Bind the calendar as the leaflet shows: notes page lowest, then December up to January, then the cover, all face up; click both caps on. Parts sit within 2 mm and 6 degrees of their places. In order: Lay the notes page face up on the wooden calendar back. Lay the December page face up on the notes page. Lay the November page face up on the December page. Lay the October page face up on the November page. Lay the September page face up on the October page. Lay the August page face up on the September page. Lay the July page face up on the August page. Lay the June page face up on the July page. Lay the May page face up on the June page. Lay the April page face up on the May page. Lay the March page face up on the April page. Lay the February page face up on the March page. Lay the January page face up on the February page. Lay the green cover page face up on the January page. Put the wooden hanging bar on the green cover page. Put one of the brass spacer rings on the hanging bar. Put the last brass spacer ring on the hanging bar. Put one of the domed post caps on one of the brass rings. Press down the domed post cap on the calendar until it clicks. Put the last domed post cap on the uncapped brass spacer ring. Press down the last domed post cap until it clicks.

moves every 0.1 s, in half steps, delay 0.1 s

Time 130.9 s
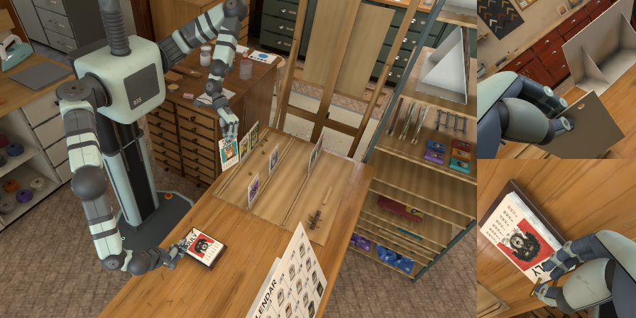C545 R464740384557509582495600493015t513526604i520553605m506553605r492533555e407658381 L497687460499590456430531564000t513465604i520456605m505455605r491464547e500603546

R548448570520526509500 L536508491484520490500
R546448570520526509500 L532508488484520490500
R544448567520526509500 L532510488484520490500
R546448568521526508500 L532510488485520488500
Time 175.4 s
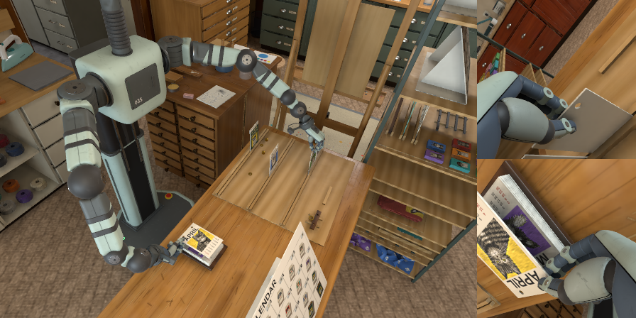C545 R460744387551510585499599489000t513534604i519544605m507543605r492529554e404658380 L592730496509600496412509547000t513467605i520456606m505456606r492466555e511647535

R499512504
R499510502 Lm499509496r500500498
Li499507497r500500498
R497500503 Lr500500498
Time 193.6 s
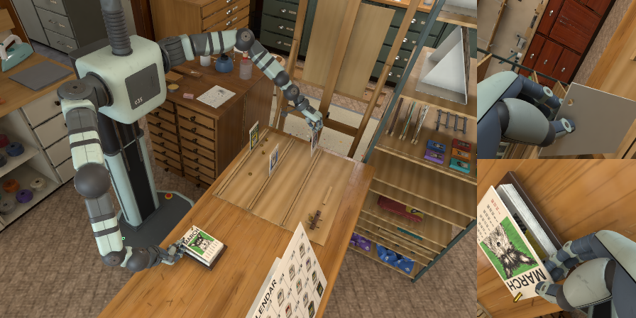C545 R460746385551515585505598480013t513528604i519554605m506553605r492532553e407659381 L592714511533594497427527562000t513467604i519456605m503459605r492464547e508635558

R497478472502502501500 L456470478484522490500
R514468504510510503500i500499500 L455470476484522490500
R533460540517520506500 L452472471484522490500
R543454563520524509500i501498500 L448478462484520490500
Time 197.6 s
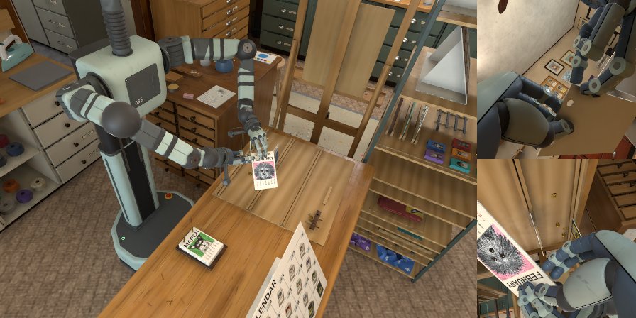C545 R518693442595511529473573562014t513526604i520552605m506553605r492534555e430620398 L528695447535562430492577564000t511467604i518456605m502459605r492464547e510643549

hold
hold
hold
Rt500503500i500497500m499497500
R498498499t500505500i500495500m499496500
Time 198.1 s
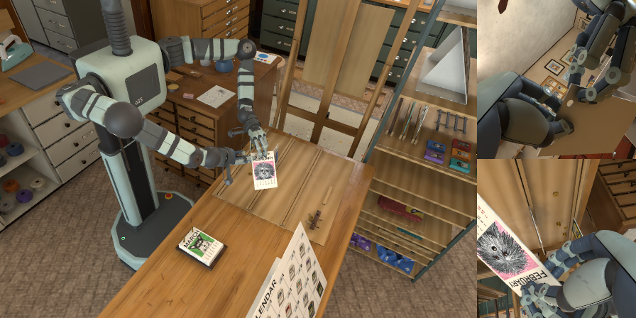C545 R519693443595510529473573562014t513526604i520552605m506553605r492534555e431621399 L528695447535562430492577564000t511467604i518456605m502459605r492464547e510642549

Rm500496500
Rt500505500i499500500m500496500
Rt500505500i499501500m500496500
Rt500505500m500498500
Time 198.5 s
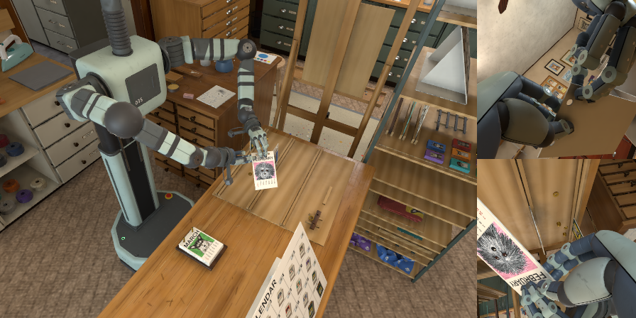C545 R520693443595511529473573562005t513532605i520549606m505549605r492534555e431621399 L528695447535562430492577563000t511467604i518456605m502459605r492464547e510642549

Rt500502500i500499500
Rt500504498i500496499m500498499r500500499
Rt501511495i499493498m499494497r500500497
Rt502517491i498490496m499491495
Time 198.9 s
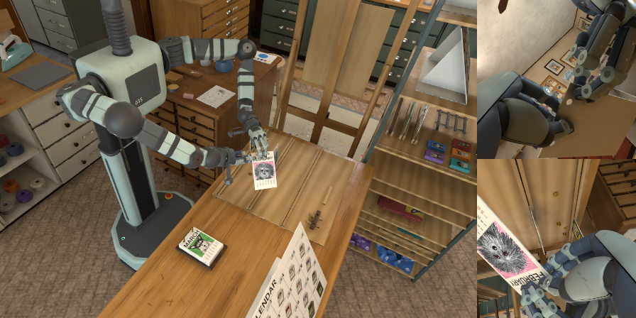C545 R519693443595510529473573562000t513536604i520548605m505548605r492534555e431621399 L528695447535562430492577563000t511467604i518456605m502459605r492464547e510642549

Rt502515492
Rt502515493m500491496r500500498
Rr500500498
Rr500497499
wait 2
Rr500498501
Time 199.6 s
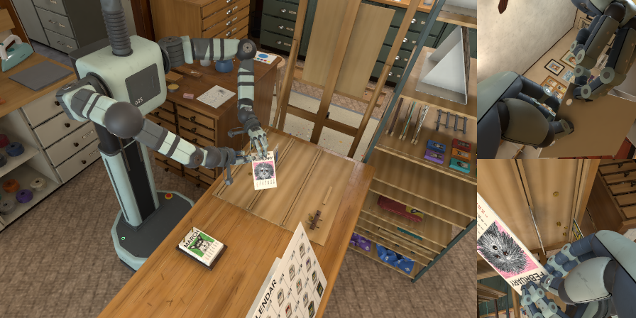C545 R520693443595511529473573562000t513537603i519547605m506547605r492531551e431621399 L528695447535562430492577563000t511467604i518456605m502459605r492464547e510642549

hold
Rr500498502
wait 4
R495500497 L497500497t498492497i500504498m502505497
R491502494 L493502494t500501500i500501500m500501500
R489504493 L491504494i500499500m499500500
R490504491 L489504493m499499500
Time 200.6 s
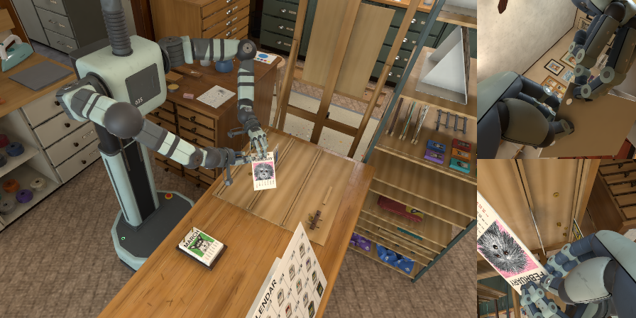C545 R519693442595511529473573562000t513537603i519547605m506546605r492529553e431621399 L528695447535562430492577564000t511468604i519455605m502459605r492464547e510643548

R490504491 L489504493t499500500i500499500
R488506489 L489502495t499501500i500499500m500498500
R488510484 L488492507502500501500t500505500i500494500m499492500r500501503
R482518473497498497500 L488484522504498501500t501509500i500489500m501487500r500501504
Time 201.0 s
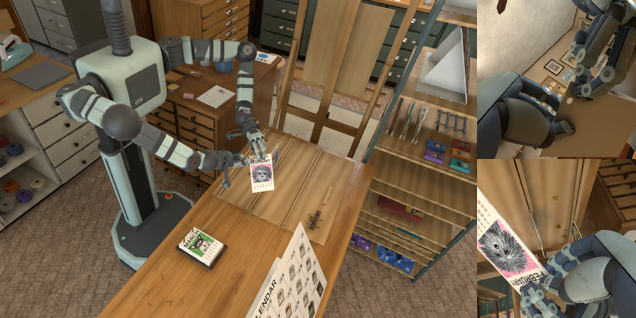C545 R518695440595510529473573563000t513537603i519547605m506546605r492529553e430621398 L526696446535562430492577564001t511469604i519453605m501457605r492464547e511644547

R463532451490488491500 L497484534506490508500t501511500i501486499m502487500r500501504
R443544431483480487500 L506488541511482513500t501511500i501489500m502488500r500501505
R434548421479476484500 L513494538514480516500t501507500i501495500m503492500r500501505
R432548418477472484500 L515498537514478518500
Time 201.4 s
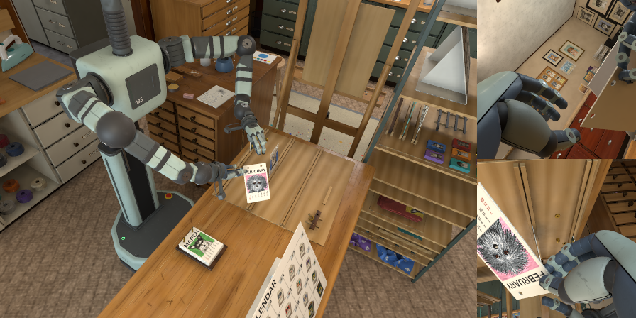C545 R511701431593508536472579555000t513537603i519547605m506546604r492529553e426625393 L526694452536567435483573566026t512480605i519439605m502442605r492466551e509639553

R434548421477472484500 L516500535514478518500
R434548421477474484500e479532478 L518502536514478518500m501500500
R433548423477474484500e478534480 L520502536514478518500
R435546425478474482500e480542480 L518502536514478518500
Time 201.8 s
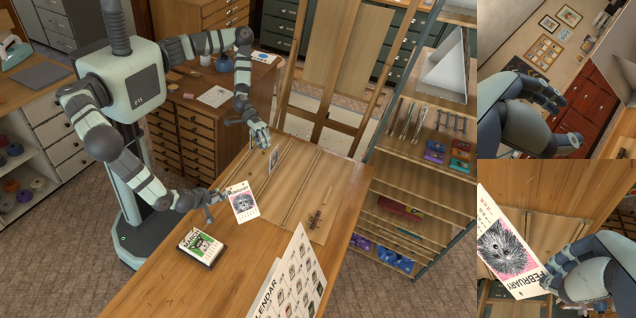C545 R497712414585504553473590535000t513537603i519547605m506546604r492529553e420630387 L530695460535578448463562569033t513483604i520438605m505438605r492466555e507633560

R433548423478474482500 L518500536516480517500e489472520
R433548423477474484500 L518504536516480517500
R434548421477472484500 L521512539514478518500
R434546421477472484500 L522522541514478518500
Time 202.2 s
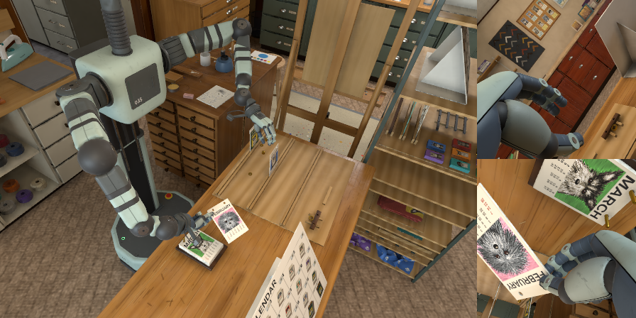C545 R483722398574504567480597515000t513537603i519547605m506546604r492529553e415639383 L534696468531587463445549568033t513484604i520438605m505438605r492466555e504628564

R435546423477474484500 L524532543516478519500
R437546426478474482500 L525536546516478519500
R440548430480474482500 L525538546514478516500
R444550436481478485500 L525538546514478516500
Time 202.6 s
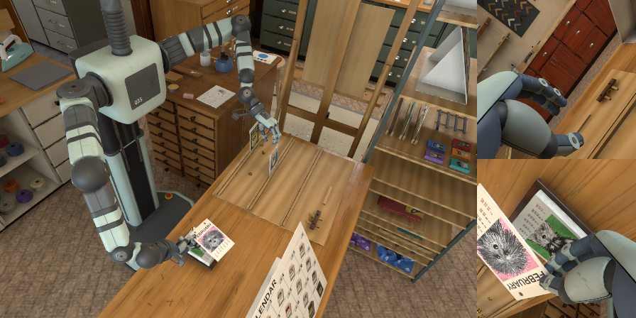C545 R469733381559508580492600496000t513537603i519547605m506546604r492529553e407654380 L539702478524594477429533562033t513484604i520438605m505438605r492466555e504624564

R464546457488488491500 L523540545516478519500
R484534483495496497500 L524540543514478518500
R498518501 L521548539512480516500
L517552531512486511500
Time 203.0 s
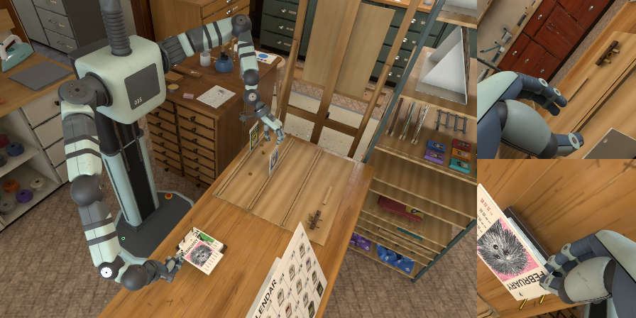C545 R461742372551512585500599486000t513537603i519547605m506546604r492529553e400672384 L544711487514598490416517552033t513484604i520438605m505438605r492466555e505623561

L509546519507492506500
L502534507
L498518501
hold
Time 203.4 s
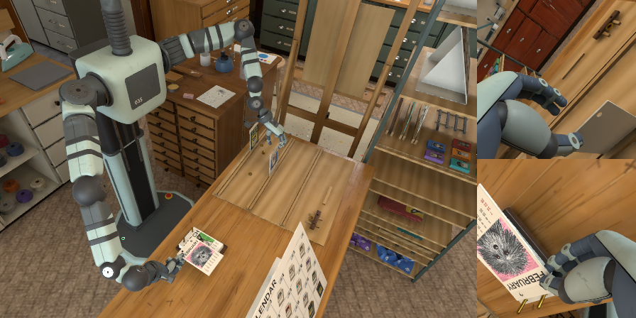C545 R461743372551512585500599486000t513537603i519547605m506546604r492529553e401673384 L547721492509600496412510547033t513484604i520438605m505438605r492466555e507626556

hold
hold
R498498501
hold
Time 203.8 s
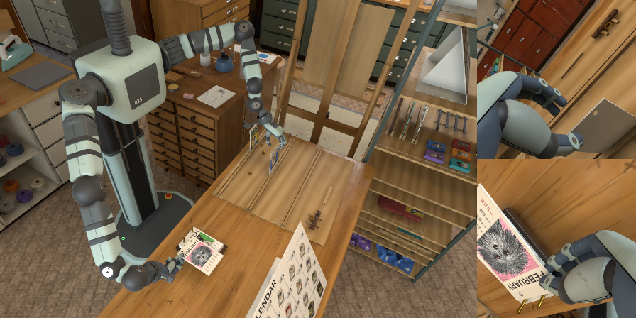C545 R461743372551512585500599486000t513537603i519547605m506546604r492529553e401673384 L547722492509599496412510547033t513484604i520438605m505438605r492466555e507627556

L501500502
hold
L499500502
hold
hold
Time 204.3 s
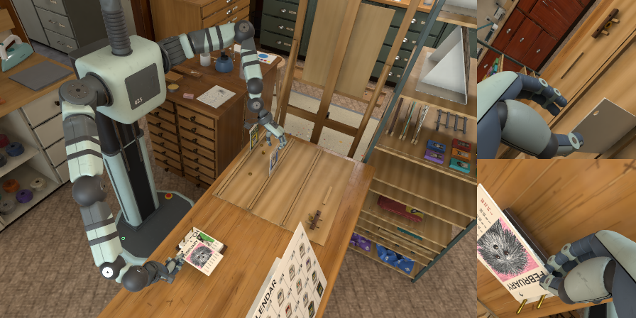C545 R461743372551512585500599486000t513537603i519547605m506546604r492529553e400673384 L547722492509599496412510547033t513484604i520438605m505438605r492466555e507627556

R500494516496500499500 L500510500499502502500t500498500i500501500m500502500e503512497
R500490531494498498500 L501522498t500495500i500504500m500505500e507520489
R500486541494498498500 L500528500t500495500m500505500e508522486
R499486545495498497500e542442499 L500530500t500495500i500504500m500505500
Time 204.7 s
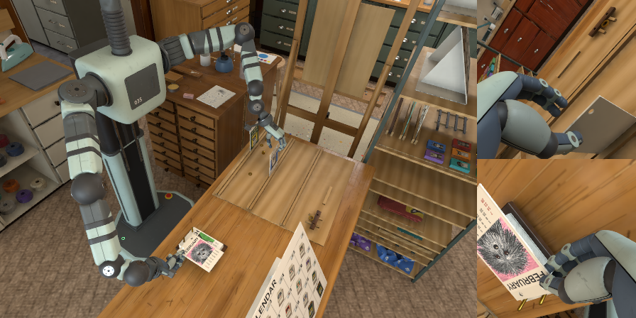C545 R461743375551514585500599483000t513537603i519547605m506546604r492529553e402669383 L547725491508600496412509547027t513481604i520440605m505441605r492466555e508629555

R494490546494500498500e549450502 L501526502t500496500i500504500m500505500
R491496543e542460507 L500516500500500500500t500496500i500504500m500505500
R491498533 L499506502t500496500i500504500m500505500
R492502523 Lt500496500i500504500m500505500
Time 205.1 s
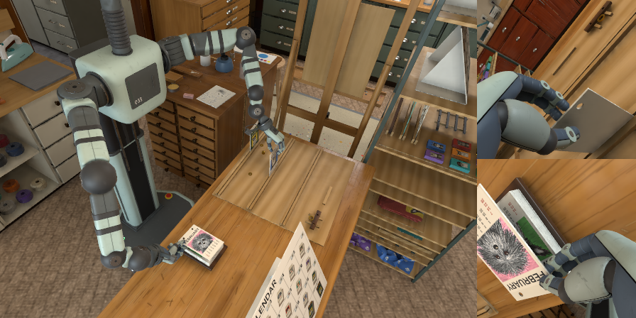C545 R461741384551516585501598481000t513537603i519547605m506546604r492529553e411657383 L548730491508600496413509548017t513476605i520445605m505447605r492466555e509632553

R495502513 Lt500496500i500504500m500505500
R497504505 Lt500496500i500504500m500505500
R499504502 L498500499t500495500i500504500m500505500
Lt500495500i500504500m500505500
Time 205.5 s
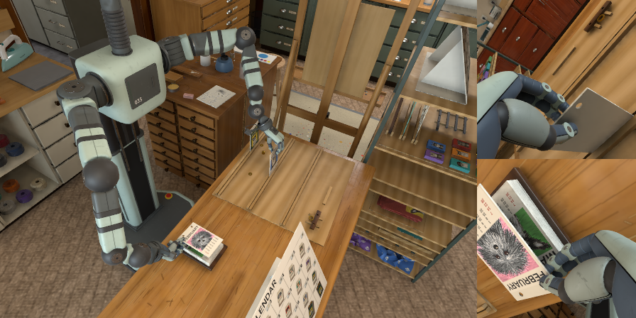C545 R460742386551516585501598481000t513537603i519547605m506546604r492529553e413655383 L548730491508600496413509548007t513471605i520450605m505453606r492466555e509632553

R498504501 Lt500495500i500504500m500504500
R498506501 L498498501t500498500i500505500m500501500
R497508503 Lt500500499i500505500
R498508501 Lt500495498i500501499m500503498
